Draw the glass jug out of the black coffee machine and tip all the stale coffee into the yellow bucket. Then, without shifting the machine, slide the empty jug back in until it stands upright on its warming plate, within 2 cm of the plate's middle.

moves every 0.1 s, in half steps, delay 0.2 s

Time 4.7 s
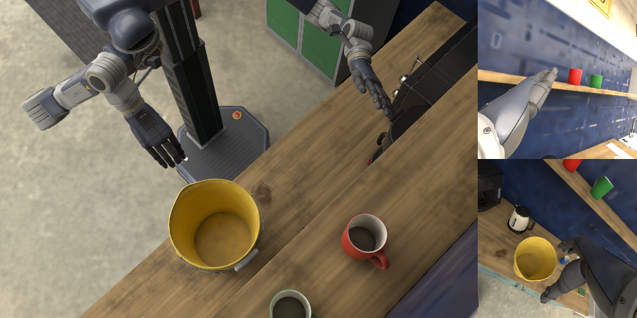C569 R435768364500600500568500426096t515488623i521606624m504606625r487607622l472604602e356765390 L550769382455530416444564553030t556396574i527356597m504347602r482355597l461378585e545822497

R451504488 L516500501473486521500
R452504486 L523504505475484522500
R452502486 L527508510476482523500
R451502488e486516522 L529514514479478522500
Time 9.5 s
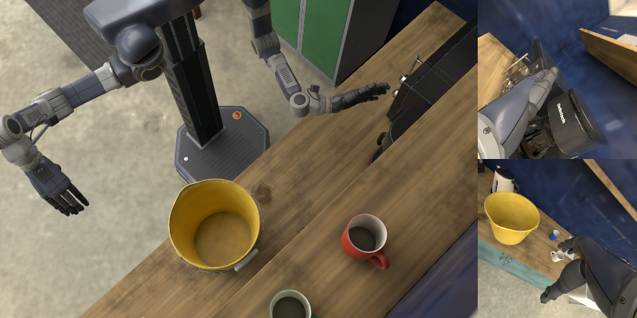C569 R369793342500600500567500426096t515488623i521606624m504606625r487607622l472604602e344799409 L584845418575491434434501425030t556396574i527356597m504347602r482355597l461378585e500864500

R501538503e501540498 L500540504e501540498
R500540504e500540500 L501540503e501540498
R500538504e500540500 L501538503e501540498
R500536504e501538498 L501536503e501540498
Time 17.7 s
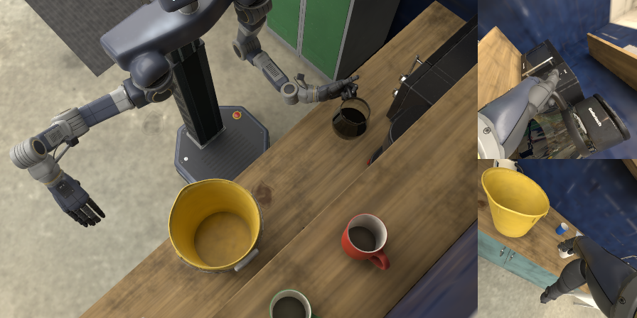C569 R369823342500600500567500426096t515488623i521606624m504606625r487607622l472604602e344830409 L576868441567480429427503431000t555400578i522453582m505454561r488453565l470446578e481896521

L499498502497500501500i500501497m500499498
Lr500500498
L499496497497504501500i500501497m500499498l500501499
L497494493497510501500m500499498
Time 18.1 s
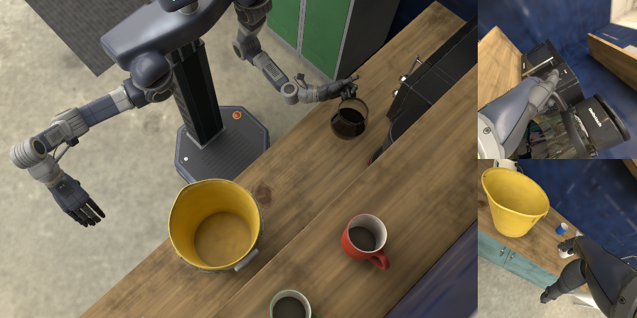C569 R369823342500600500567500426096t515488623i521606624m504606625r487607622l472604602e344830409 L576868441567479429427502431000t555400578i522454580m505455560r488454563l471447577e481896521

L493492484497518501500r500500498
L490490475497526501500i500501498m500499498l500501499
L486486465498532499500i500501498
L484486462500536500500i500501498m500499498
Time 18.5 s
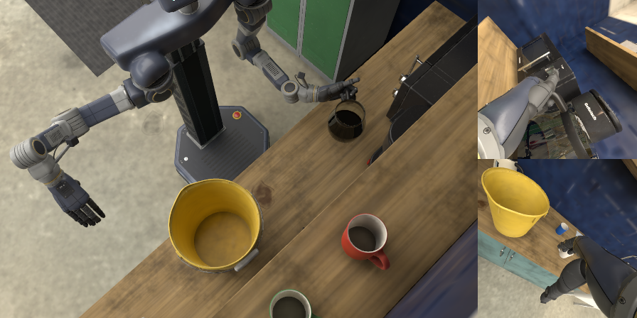C569 R369823342500600500567500426096t515488623i521606624m504606625r487607622l472604602e344830409 L575867439561479424422502437000t555400578i522455578m505455558r488455562l470447577e480896521

L485486460499538502500i500501498
L485486460497538501500m500499498r500500499
L487484461497538501500i500501498
L488486459500538500500r500500499
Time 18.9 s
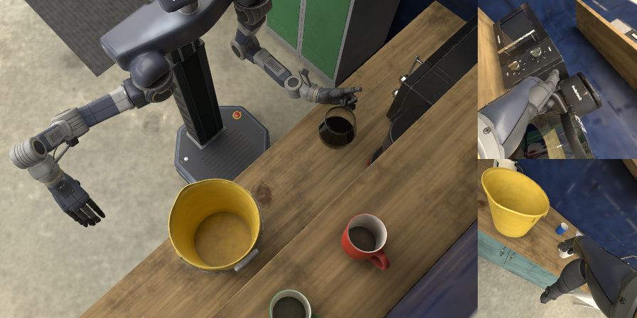C569 R369823342500600500567500426096t515488623i521606624m504606625r487607622l472604602e344830409 L570865428536479409407502462000t555400578i522457576m505456557r488456561l470448576e479896522

L486486458500538500500i500500498m500499498
L484488457499538502500i500500498r500499499
L480486457499538502500
L478480456500536500500i500500498m500499499r500499499
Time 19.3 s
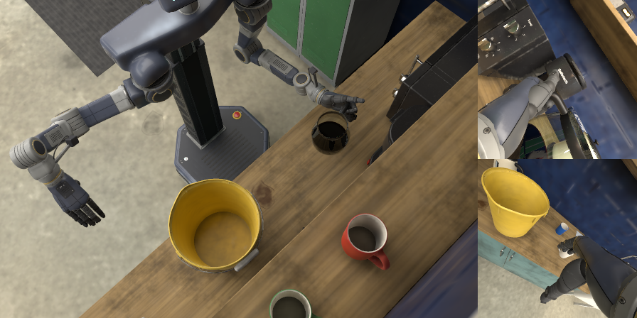C569 R369823342500600500567500426096t515488623i521606624m504606625r487607622l472604602e344830409 L566861418509478403401503490000t555400578i521458575m505456556r488457561l470448576e482897518

L469468452501536498500
L457456447501534498500i500500498m500499499
L449446442501534498500
L444440439502534497500i501500498
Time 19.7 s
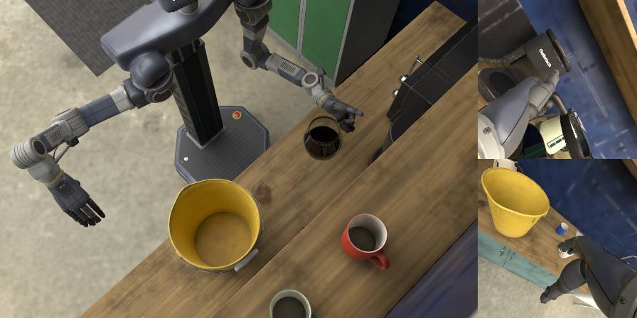C569 R369823342500600500567500426096t515488623i521606624m504606625r487607622l472604602e344830409 L559856407482479404402505518000t555400578i521459574m505457555r488457560l470448576e489897511

L441436440502532497500m500499499r500500499
L441434440504532498500
L441434440504532498500i500500498
L444434439502532497500m500499499r500499499e563476440
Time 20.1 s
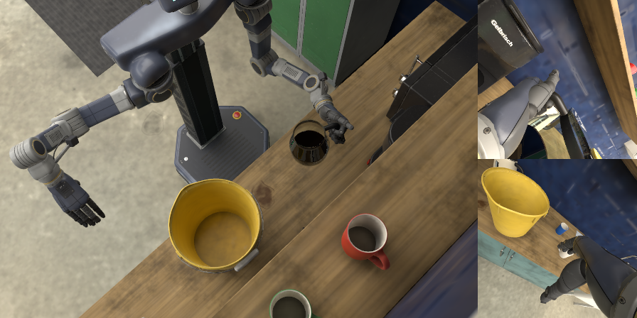C569 R369823342500600500567500426096t515488623i521606624m504606625r487607622l472604602e344830409 L545843393458481411409508542000t555400578i522460573m505457555r488457560l470448576e499897502

L442434438502534497500e562468438
L444434439503532495500i500500498
L439434439503532495500m500499499
L439434439502532497500
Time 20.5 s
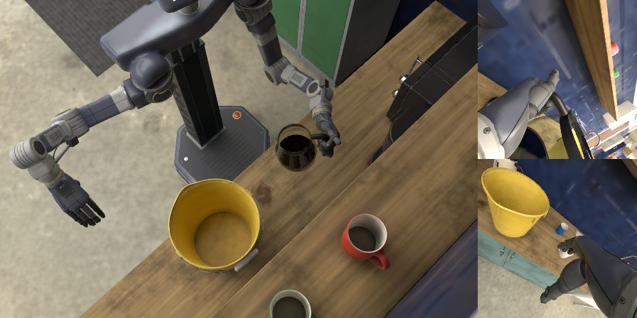C569 R369823342500600500567500426096t515488623i521606624m504606625r487607622l472604602e344830409 L532830379436485425423510563000t555400578i522460572m505457554r488457559l470448576e511891489

L439436436503530495500i500500498
L439442436505524489500
L436452432504516482500
L434462428503508476500
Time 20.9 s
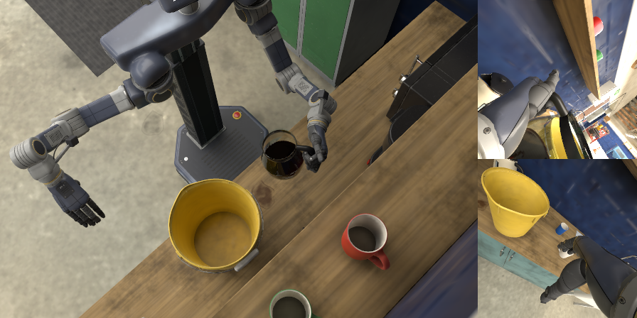C569 R369823342500600500567500426096t515488623i521606624m504606625r487607622l472604602e344830409 L517817365420490441441512580000t555400578i522461571m505457554r488457559l470448576e521880473

L431470426502502471500
L431474426501496468500
L432476427501494465500m500499499
L436478432502496463500
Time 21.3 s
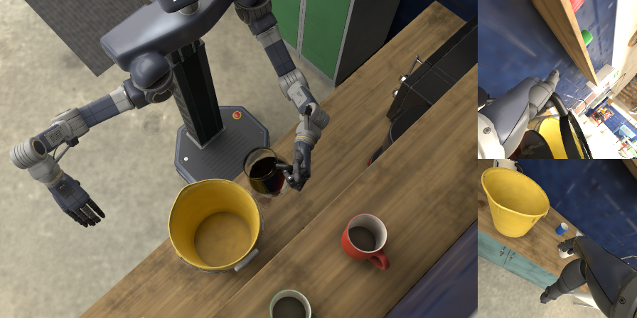C569 R369823342500600500567500426096t515488623i521606624m504606625r487607622l472604602e344830409 L502810349416507447449522583000t555400578i521461571m505457554r488457559l470448576e523866459

L446480447502496463500
L458484465500494462500e494442468
L470488484500496462500r500500499e501452479
L478490498502496463500
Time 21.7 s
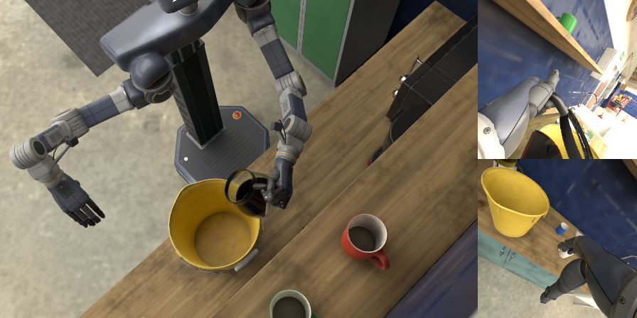C569 R369823342500600500567500426096t515488623i521606624m504606625r487607622l472604602e344830409 L489808335422530445455535583000t555400578i521461571m505457553r488457559l470448576e520852448

L479494503503498462500
L476496504503498462500
L474502505503498462500r500499499
L471504505504498460500
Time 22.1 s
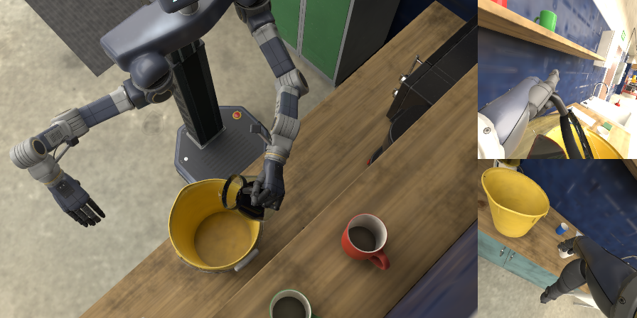C569 R369823342500600500567500426096t515488623i521606624m504606625r487607622l472604602e344830409 L484808333434551444465546582000t555400578i521461571m505457553r488458559l470448576e520844445

L471508505504498460500
L471510505503498462500
L469510504503500462500i500500499
L466510505504500460500
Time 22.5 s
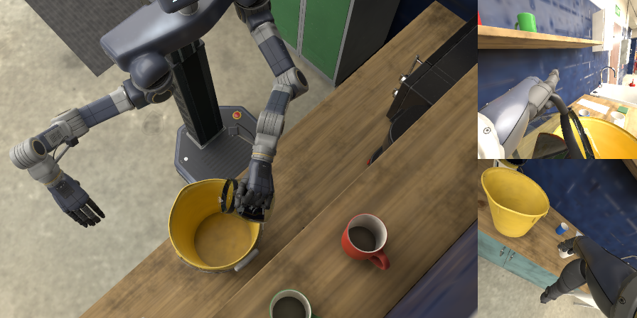C569 R369823342500600500567500426096t515488623i521606624m504606625r487607622l472604602e344830409 L478811333453568444478553582000t555400578i521461570m505457553r488458559l470448576e519839443

L465512504504498460500
L463514503504498460500i500500499
L463512503503500462500
L462512504503500462500i500500499
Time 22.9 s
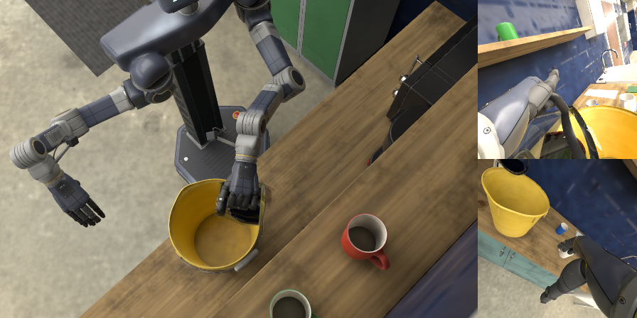C569 R369823342500600500567500426096t515488623i521606624m504606625r487607622l472604602e344830409 L473814333472578445492555583000t555400578i521461570m505457553r488458559l470448576e516834440

L464512506504498460500
L462510504504498460500i501500499
L462508504503500462500
L460508503503500462500i500500499
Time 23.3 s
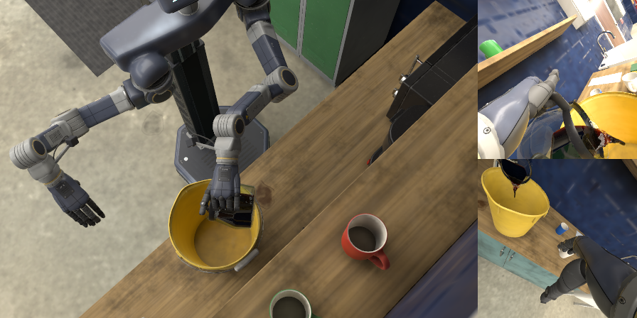C569 R369823342500600500567500426096t515488623i521606624m504606625r487607622l472604602e344830409 L465819332499584446509554584000t555400578i521461569m505457553r488458559l471448576e510829438

L463510503504498460500t501501500i500500499
L463510503504498460500t504502501
L463512503503500462500t506503501i500500499
L463512503503500462500t508504502i500500499
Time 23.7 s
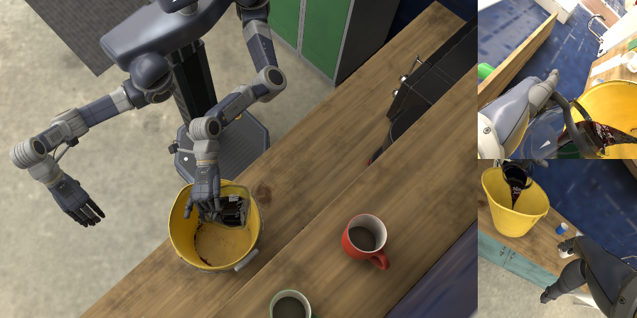C569 R369823342500600500567500426096t515488623i521606624m504606625r487607622l472604602e344830409 L457822332524582448523547585000t555400578i522461568m505457554r488458559l471448576e501824436

L470512503503498464500
L475508503502498471500t504502501i500500499
L483506504501500479500i500500499
L490504505501500487500
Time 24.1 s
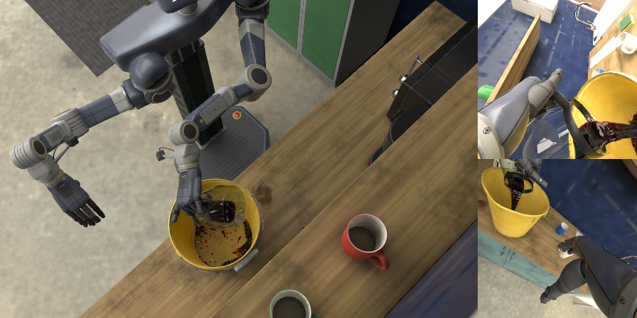C569 R369823342500600500567500426096t515488623i521606624m504606625r487607622l472604602e344830409 L451824331545574450534538586000t563404580i522461567m505457553r488458558l471448576e490820435

Li500500499
L499498506i500500499
hold
Li500500499
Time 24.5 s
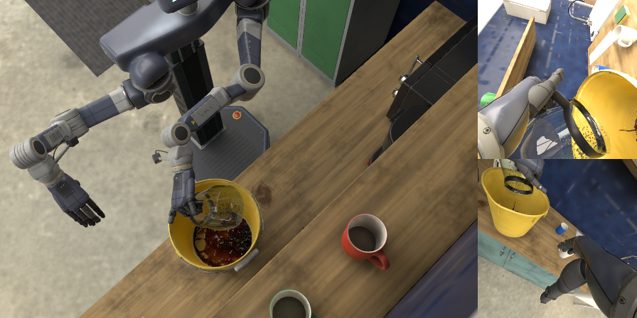C569 R369823342500600500567500426096t515488623i521606624m504606625r487607622l472604602e344830409 L449826331551570450536535586000t564405580i522461565m505457553r488458558l471448576e485819435

Li500500499
hold
Li500500499
Li500500499
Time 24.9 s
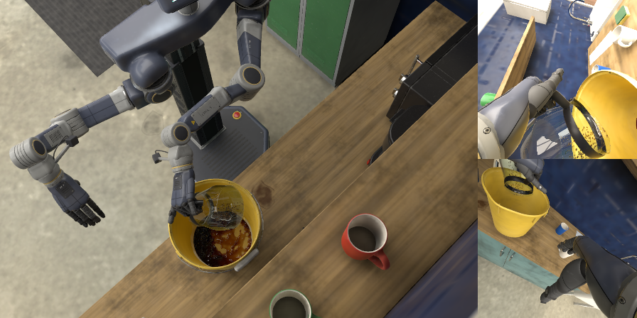C569 R369823342500600500567500426096t515488623i521606624m504606625r487607622l472604602e344830409 L449826331550571450536535586000t564405580i522461564m505457553r488458558l471448576e485819435

hold
Li500500499
Li500500499
hold
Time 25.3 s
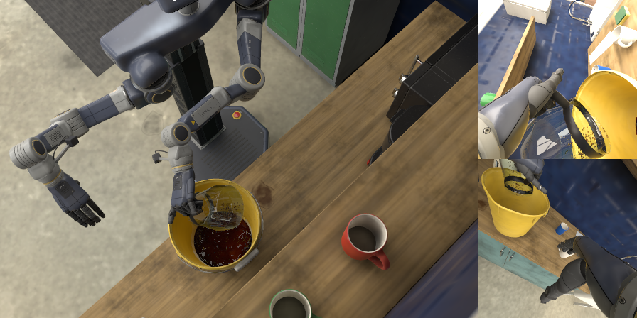C569 R369823342500600500567500426096t515488623i521606624m504606625r487607622l472604602e344830409 L449826331550571450536535586000t564405580i522461563m505457553r488458558l471448576e485819435

Li500500499
L500496507
Li500500499
Li500500499
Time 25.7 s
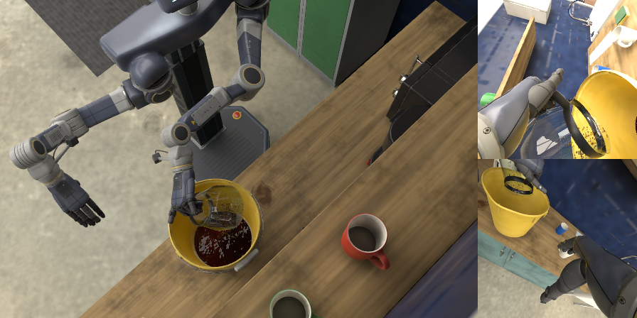C569 R369823342500600500567500426096t515488623i521606624m504606625r487607622l472604602e344830409 L449826331550571450536535586000t564405580i522461562m505457553r488458558l471448576e485819435

hold
Li500500499
hold
Li500500499
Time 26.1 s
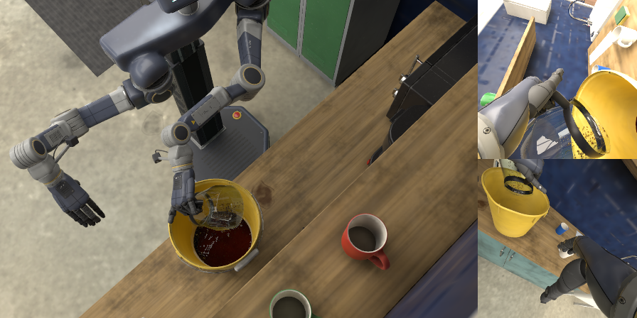C569 R369823342500600500567500426096t515488623i521606624m504606625r487607622l472604602e344830409 L449826331550571450536535586000t564405580i522461561m505457553r488458558l471448576e485819435

hold
Li500500499
hold
Li500500499
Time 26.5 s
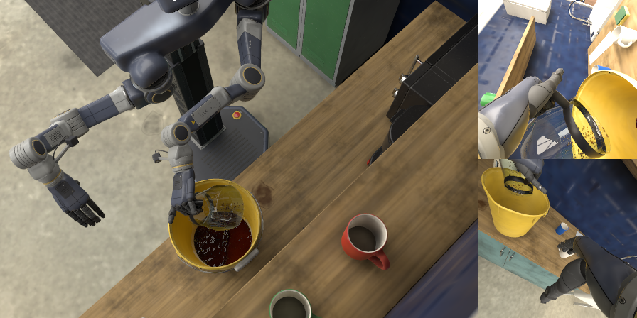C569 R369823342500600500567500426096t515488623i521606624m504606625r487607622l472604602e344830409 L449826331550571450536535586000t564405580i522461561m505457553r488458558l471448576e485819435

hold
Li500500499
hold
hold
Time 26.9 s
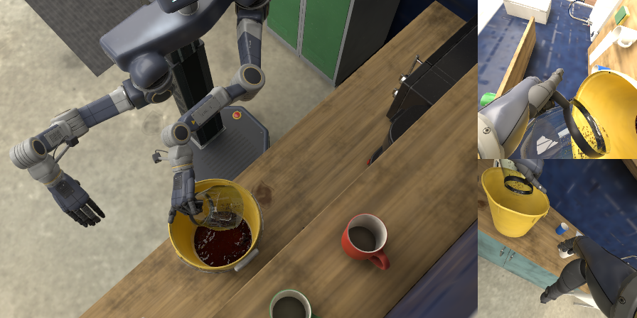C569 R369823342500600500567500426096t515488623i521606624m504606625r487607622l472604602e344830409 L449826331550571450536535586000t564405580i522461560m505457553r488458558l471448576e485819435

Li500500499
hold
hold
Li500500499
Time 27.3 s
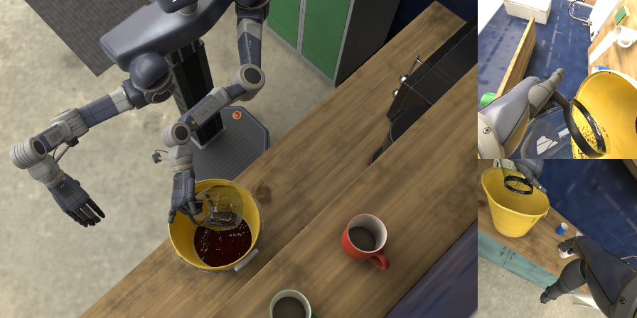C569 R369823342500600500567500426096t515488623i521606624m504606625r487607622l472604602e344830409 L449826331550571450536535586000t564405580i522460559m505457553r488458558l471448576e485819435

hold
hold
hold
hold
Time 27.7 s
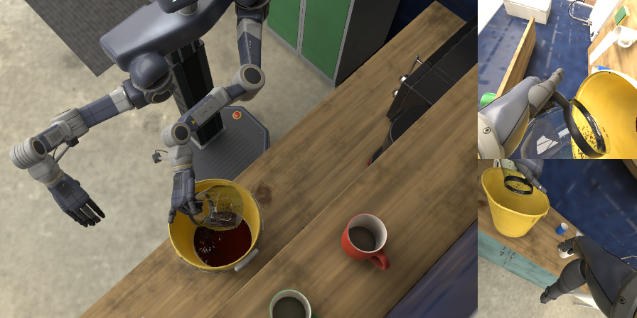C569 R369823342500600500567500426096t515488623i521606624m504606625r487607622l472604602e344830409 L449826331550571450536535586000t564405580i522460559m505457553r488458558l471448576e485819435

hold
hold
hold
L503494507501500503500
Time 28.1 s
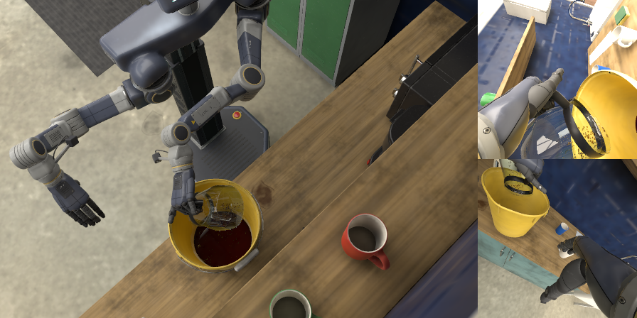C569 R369823342500600500567500426096t515488623i521606624m504606625r487607622l472604602e344830409 L449826331550571450536535586000t564405580i522460559m505457553r488458558l471448576e485819435

L510492506499500509500
L519488507498502515500
L525486509498502522500
L531482507498500529500
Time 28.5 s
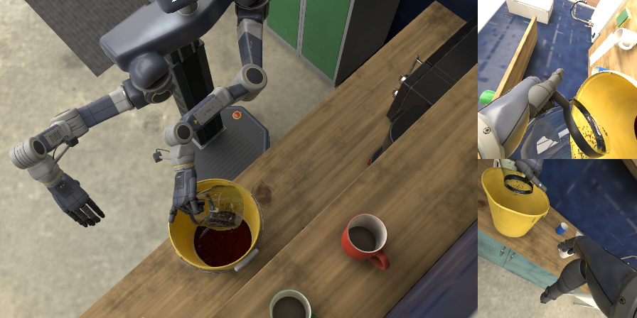C569 R369823342500600500567500426096t515488623i521606624m504606625r487607622l472604602e344830409 L449825332548572450535537586000t564405580i522460559m505457553r488458558l471448576e487820435

L532480508498500537500
L535478508498502537500
L535480508497502536500
L537482509497500536500
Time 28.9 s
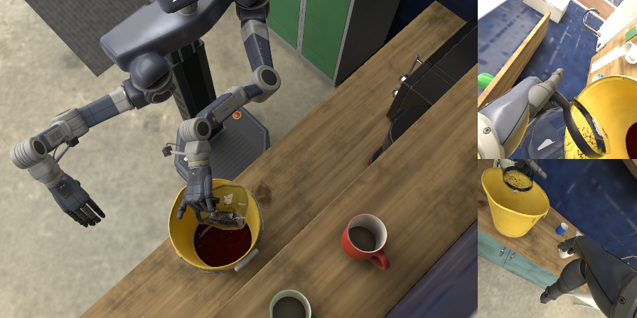C569 R369823342500600500567500426096t515488623i521606624m504606625r487607622l472604602e344830409 L456822332527581448525546585000t564405580i522460559m505457553r488458558l471448576e496823435

L537482509498500537500
L538482507498502537500e537514509
L538482507498502537500
L538482507498500537500
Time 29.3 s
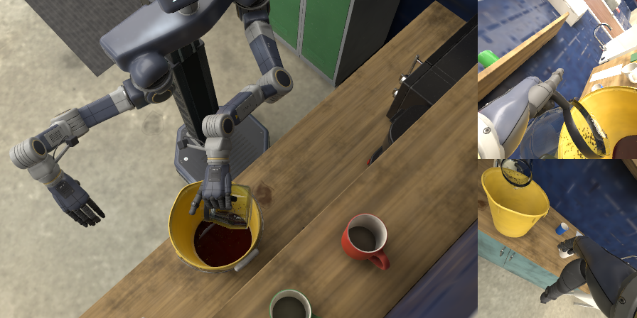C569 R369823342500600500567500426096t515488623i521606624m504606625r487607622l472604602e344830409 L463819333504584446512553584000t564405580i522460559m505457553r488458558l471448576e506828437

L536480506498500537500
L536480506498502537500
L535476508497502536500
L535478508498502537500
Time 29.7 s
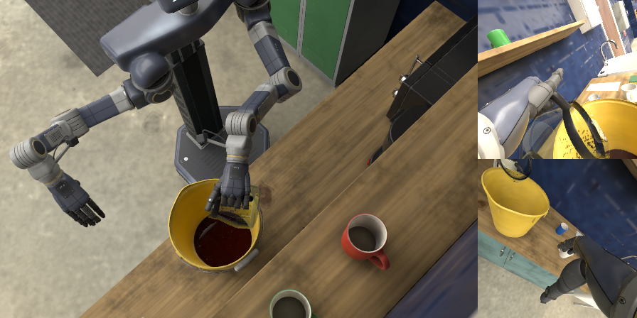C569 R369823342500600500567500426096t515488623i521606624m504606625r487607622l472604602e344830409 L470816333480581445497555583000t564405580i522461559m505457553r488458558l471448576e513832439

L534480507498500537500
L534482507498500537500t498499500
L532480506498502537500t495497499
L530482505498502537500t495497499
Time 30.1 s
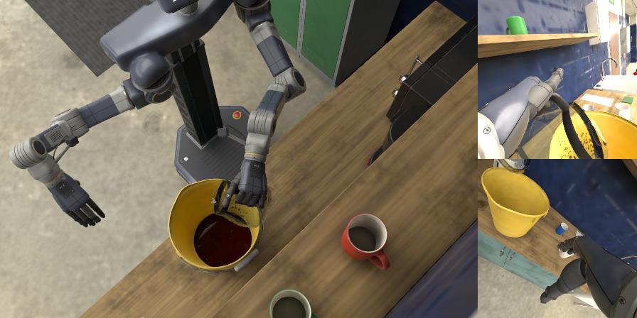C569 R369823342500600500567500426096t515488623i521606624m504606625r487607622l472604602e344830409 L477812333458572444482554583000t564405580i522461559m505457553r488458558l471448576e517837441

L529486506498500537500t495498499
L527490505499500535500r500500499
L523492505498502537500t497499499
L520496505498502537500t497499499
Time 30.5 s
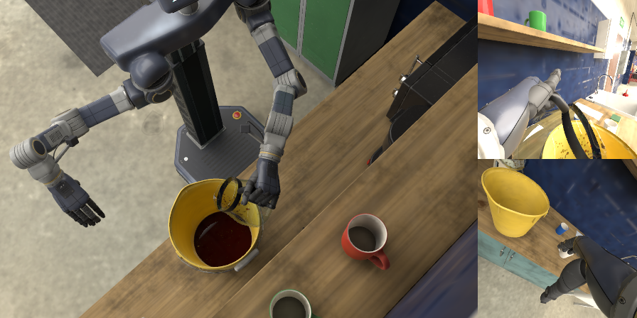C569 R369823342500600500567500426096t515488623i521606624m504606625r487607622l472604602e344830409 L483808334439556444468548582000t559402579i522461559m505457553r488458558l471448576e518842443

L522500507498500537500t497499499e501526510
L527502517500500538500r500500499e505532515
L536506529500502538500e508540521
L548508549498502537500
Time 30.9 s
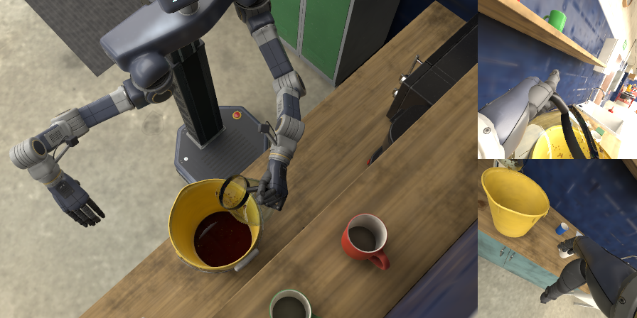C569 R369823342500600500567500426096t515488623i521606624m504606625r487607622l472604602e344830409 L487807334427539444458540582000t555401578i522461559m505457553r488458557l471448576e518848445

L559512565499502535500
L566514576499504535500
L567516582499504535500
L569520583500502533500
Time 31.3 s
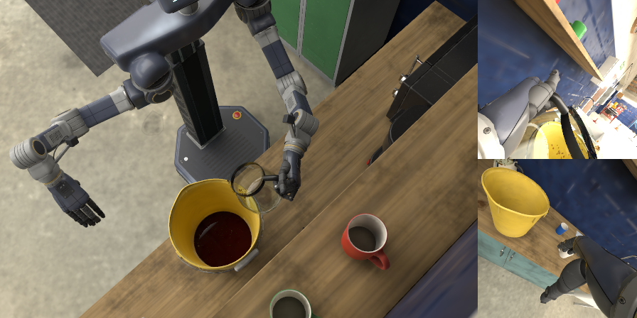C569 R369823342500600500567500426096t515488623i521606624m504606625r487607622l472604602e344830409 L498809344418515445449525582000t554400578i522461559m505457552r488458556l471448576e521859452

L567524582500498531500
L565532578499492525500
L561542576498484518500
L559552572498478511500
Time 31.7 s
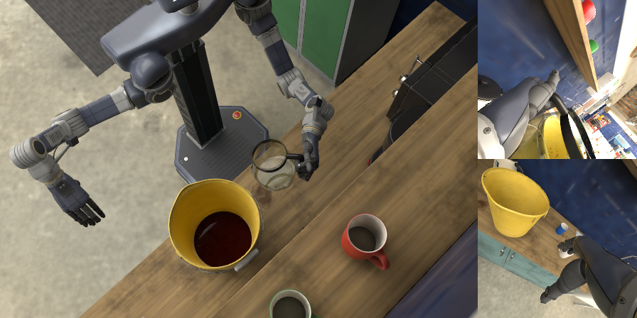C569 R369823342500600500567500426096t515488623i521606624m504606625r487607622l472604602e344830409 L513814361418494444443513581000t554400578i522461559m505457552r488458556l471448576e522873464

L558558569499472506500
L556560568500470504500
L556560568497468505500
L556560568497468505500
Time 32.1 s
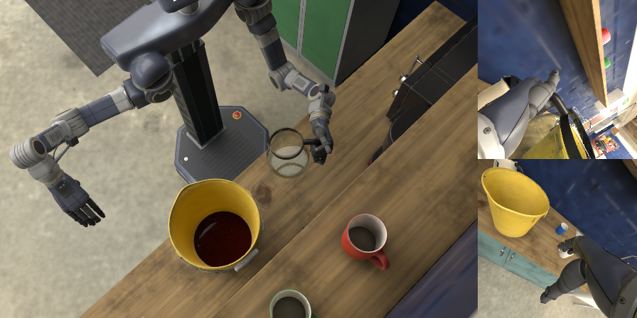C569 R369823342500600500567500426096t515488623i521606624m504606625r487607622l472604602e344830409 L527825375430487429428509569000t554400578i522461559m505457552r488458556l471448576e516886479

L558562567499468506500
L556560565500470504500
L558560567498468503500
L558560567497468505500
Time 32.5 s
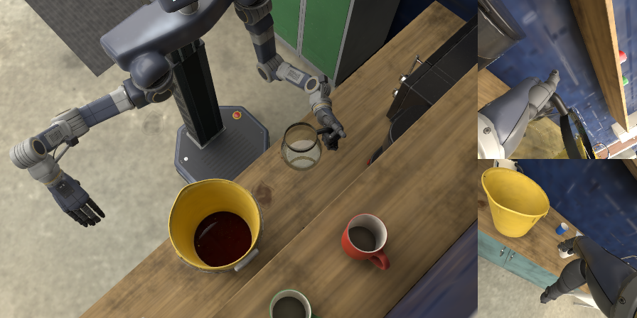C569 R369823342500600500567500426096t515488623i521606624m504606625r487607622l472604602e344830409 L541839389450483415413507549000t554400578i522461559m505457552r488458556l471448576e505894494

L556560565497468508500
L552556563499468506500
L551554562497468505500
L542544557498466503500
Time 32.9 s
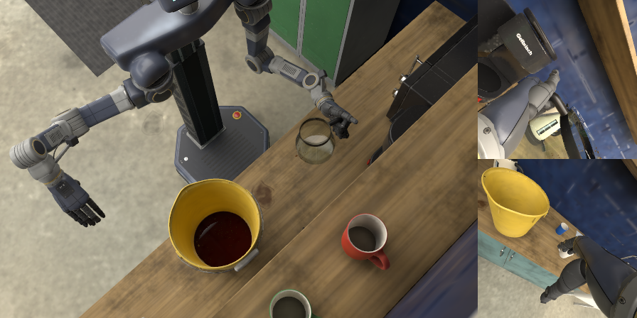C569 R369823342500600500567500426096t515488623i521606624m504606625r487607622l472604602e344830409 L554852402473480406404505527000t554400578i522461559m505457552r488458556l471448576e494897506

L532534551498466503500
L520520543499466502500
L513516539499464502500
L509510539497462501500
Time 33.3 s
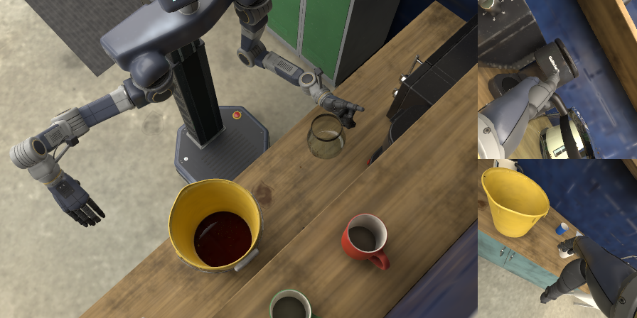C569 R369823342500600500567500426096t515488623i521606624m504606625r487607622l472604602e344830409 L564861414498479402400503501000t554400578i522461559m505457552r488458556l471448576e486897514

L509510539499462502500
L511510540499462502500
L512510538499462502500
L511508535497462501500
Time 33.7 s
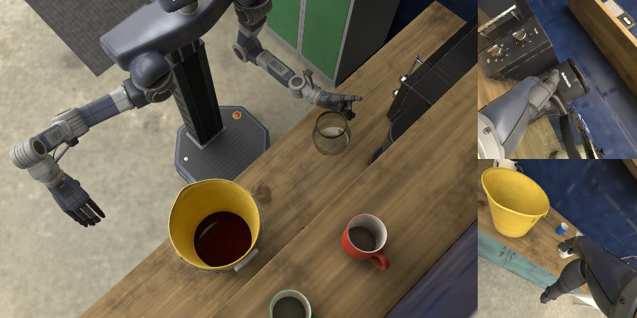C569 R369823342500600500567500426096t515488623i521606624m504606625r487607622l472604602e344830409 L567863422525479406404503473000t554400578i522461559m505457552r488458556l471448576e482897519

L511508535497464501500
L511506535499464502500
L511506535499462502500
L511508535497462501500
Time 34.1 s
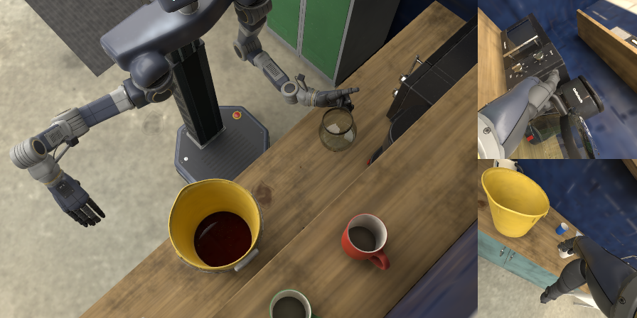C569 R369823342500600500567500426096t515488623i521606624m504606625r487607622l472604602e344830408 L571866430550478416415503448000t554400578i522461559m505457552r488458556l471448576e482896520

L513508536498462499500
L513506536498462499500
L512506533497464501500
L511506531497466501500
